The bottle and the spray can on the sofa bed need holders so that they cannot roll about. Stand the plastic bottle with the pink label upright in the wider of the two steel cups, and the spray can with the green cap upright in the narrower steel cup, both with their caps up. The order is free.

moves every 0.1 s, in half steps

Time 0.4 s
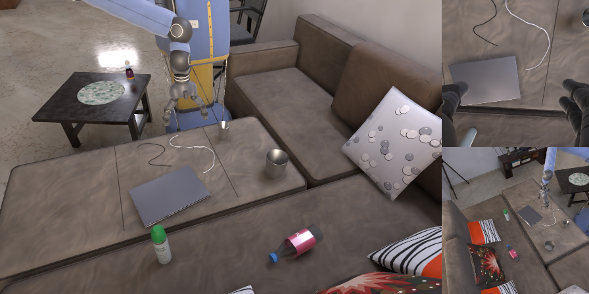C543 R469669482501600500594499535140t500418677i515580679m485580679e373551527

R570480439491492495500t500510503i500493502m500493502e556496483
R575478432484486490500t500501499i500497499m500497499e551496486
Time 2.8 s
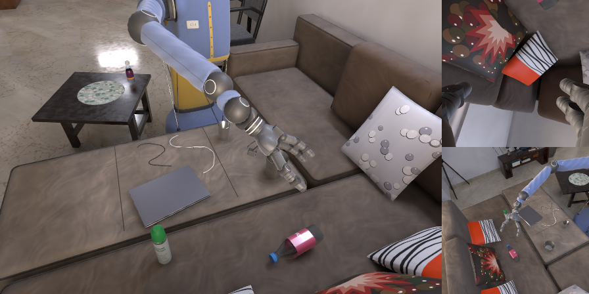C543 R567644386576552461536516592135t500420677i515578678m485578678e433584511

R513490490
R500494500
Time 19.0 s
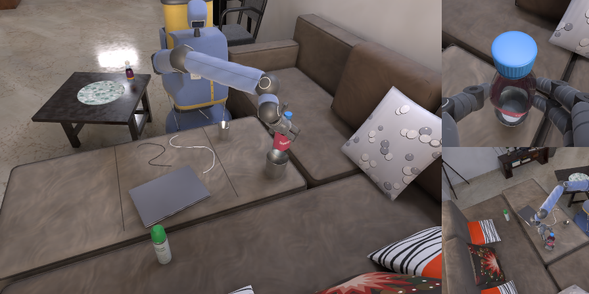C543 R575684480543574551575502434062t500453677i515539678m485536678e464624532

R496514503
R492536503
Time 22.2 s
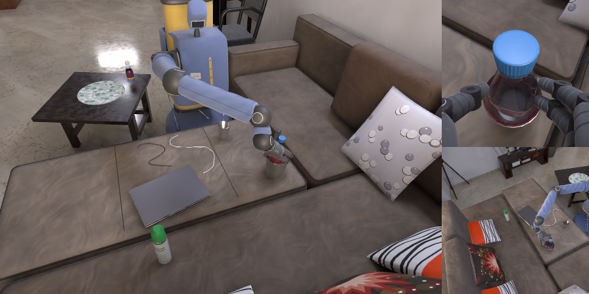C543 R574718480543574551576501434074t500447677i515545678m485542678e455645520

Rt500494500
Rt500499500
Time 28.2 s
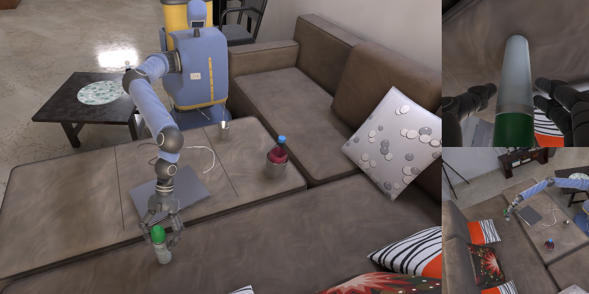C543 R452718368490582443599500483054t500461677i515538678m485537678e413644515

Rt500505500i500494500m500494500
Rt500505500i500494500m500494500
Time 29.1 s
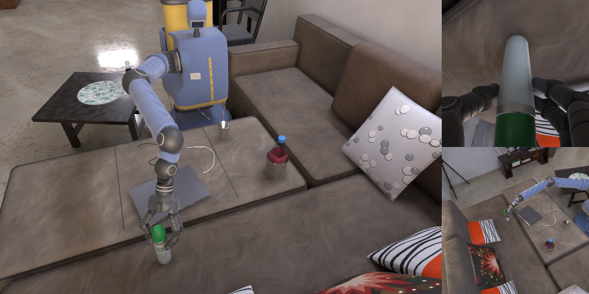C543 R452718368490582443599500483041t500467676i515532678m485529678e413644515

Ri500482495
hold
R499494504
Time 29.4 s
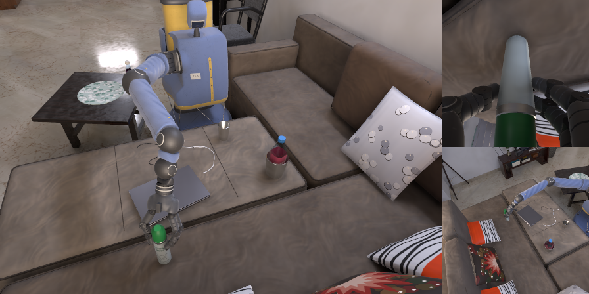C543 R452718368490582443599500483041t500467676i515532678m485529678e413644515

hold
hold
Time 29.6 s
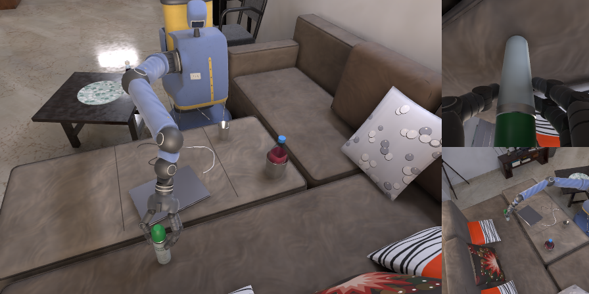C543 R452718368490582443599500483041t500467676i515532678m485529678e413644515

hold
R503470504
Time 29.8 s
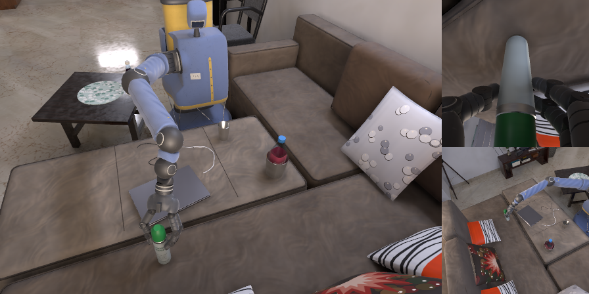C543 R452718368490582443599500483041t500467676i515532678m485529678e413644515

R503444510
R508424529
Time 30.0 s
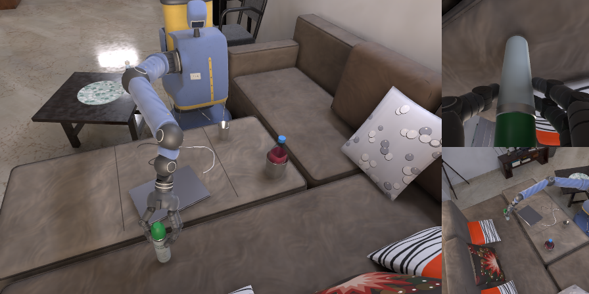C543 R452712368491582443599500483041t500467676i515532678m485529678e413641516

R516420550
R523430573e465444521
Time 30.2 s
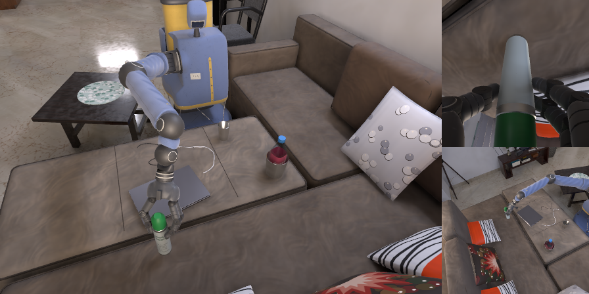C543 R454704373491582443599500483041t500467676i515532678m485529678e410635518

R530446591500502502500e455448525
R531460598e451456526
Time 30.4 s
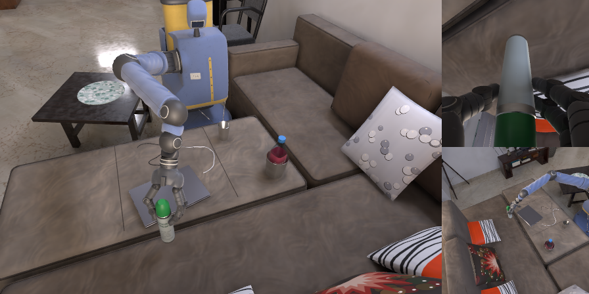C543 R457698383490581443598500482041t500467676i515532678m485529678e404628521

R531470600e457464523
R532478604502500500500e459470520
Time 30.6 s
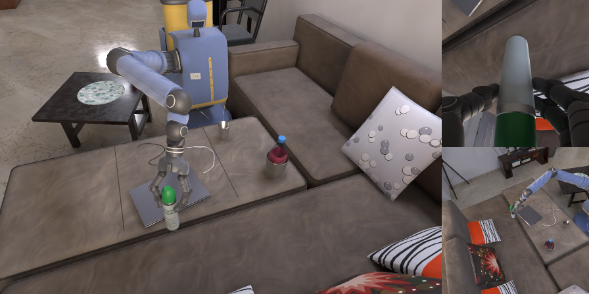C543 R461695394489581442598500482041t500467676i515532678m485529678e398623524

R534482604e464476518
R534484606e470478517
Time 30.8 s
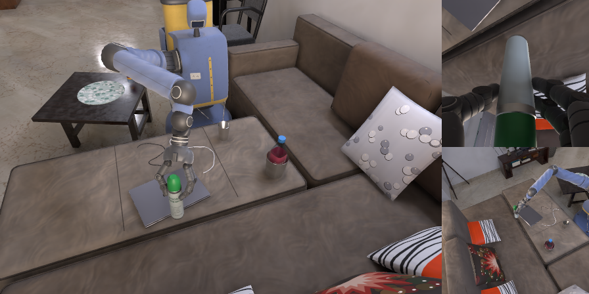C543 R464693405490581442598500482041t500467676i515532678m485529678e393620527

R534486606e478480515
R534488604e489466524
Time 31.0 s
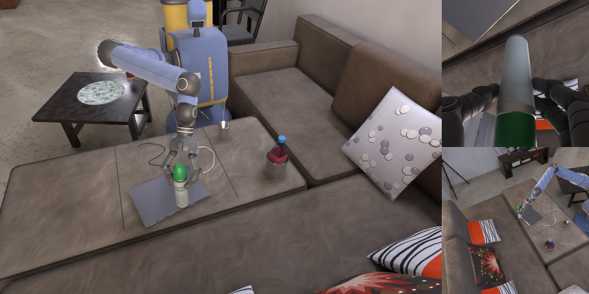C543 R468692416490581442598500482041t500467676i515532678m485529678e390617529

R536488604e499452531
R534490606502502500500e500456528
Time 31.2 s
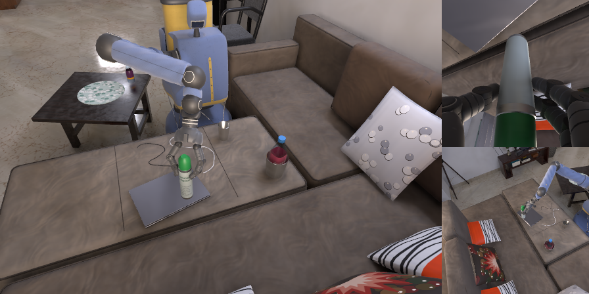C543 R472691427490581442598500482041t500467676i515532678m485529678e389611533

R534492606e507450533
R534496606e518436542
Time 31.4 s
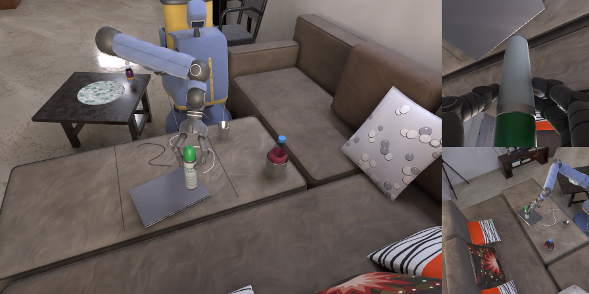C543 R475691439490581442598499482041t500467676i515532678m485529678e389605537

R534492604e523436543
R534494606502500500500e517454532
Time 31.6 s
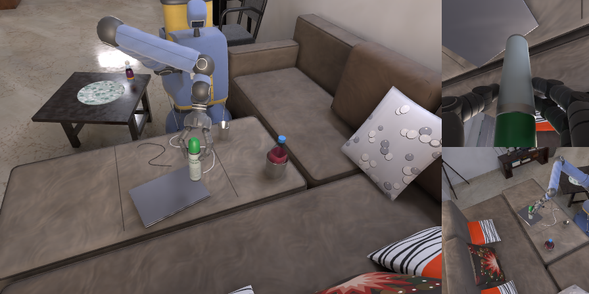C543 R479690450490581442598499482041t500467676i515532678m485529678e392597542

R534496606e521454535
R534496604502502500500e531448542
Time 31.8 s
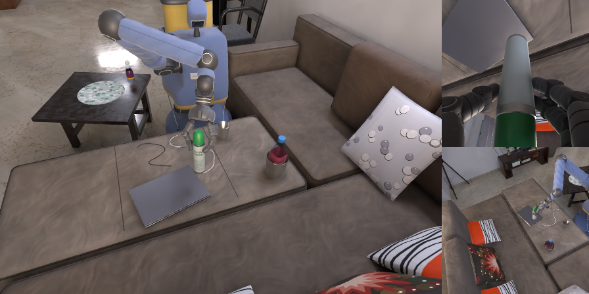C543 R483690461490581442598499482041t500467676i515532678m485529678e394592546

R534492606e530456536
R534494606e527464530
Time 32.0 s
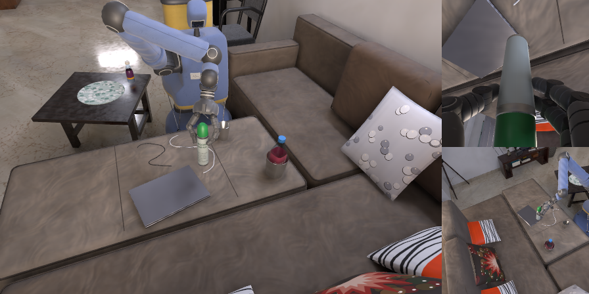C543 R486689473490581442598499481041t500467676i515532678m485529678e397586551

R534494604e538450549
R536494606e542450552
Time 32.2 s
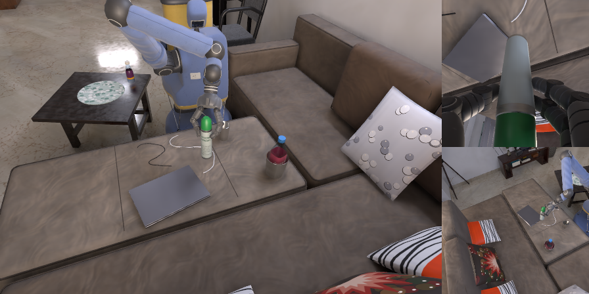C543 R490689484490581442598499481041t500467676i515532678m485529678e401581556

R536492608500500500500e538464539
R534498606e534474527
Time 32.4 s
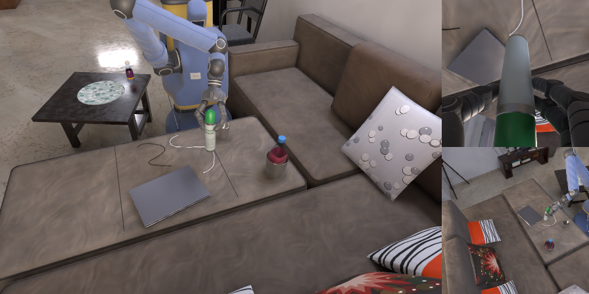C543 R494688496490580441598499481041t500467676i515532678m485529678e405576561

R534498604e536476527
R536496606e541476528
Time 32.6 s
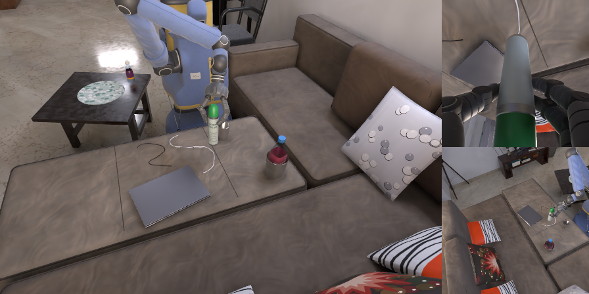C543 R497688507490580441598499481041t500467676i515532678m485529678e409573565

R536498606e548464551
R534500606502502500500e555454571
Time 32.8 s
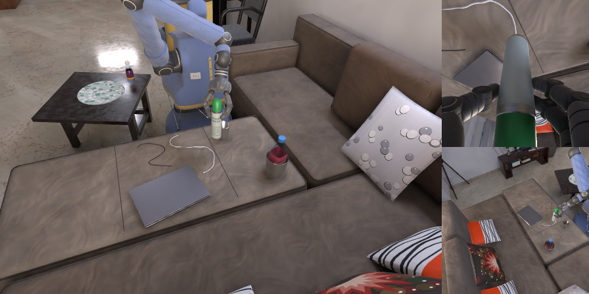C543 R501688518490580441598499481041t500467676i515532678m485529678e415569571

R534498606e552464561
R534500604e547476543
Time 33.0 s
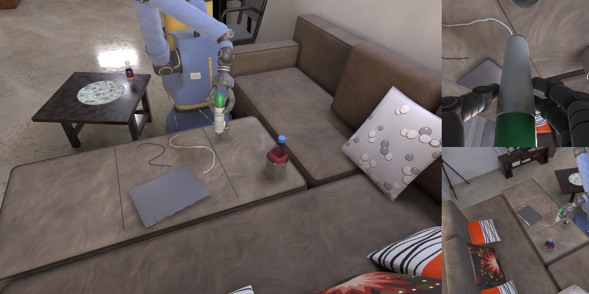C543 R505688529490580441598498480041t500467676i515532678m485529678e421564578

R533504600e546484536
R529504587e541488528
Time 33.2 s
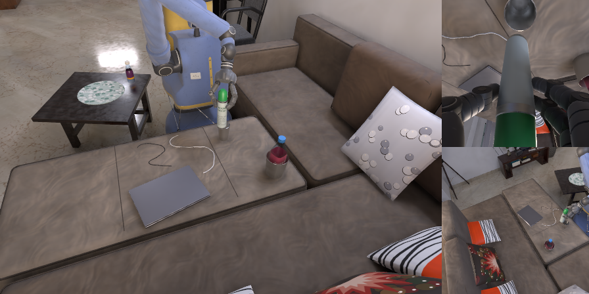C543 R508689540490580441598498480041t500467676i515532678m485529678e426562583

R522504565e532492522
R514500536
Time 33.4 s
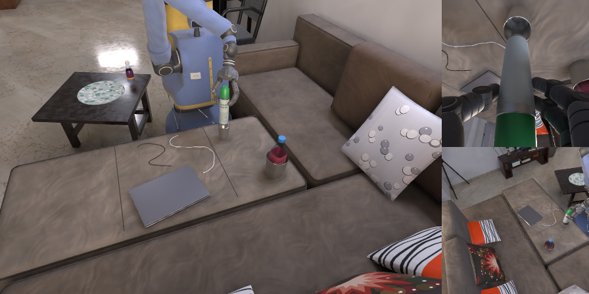C543 R511689548489580441598499480041t500467676i515532678m485529678e430561586

R506498513
hold
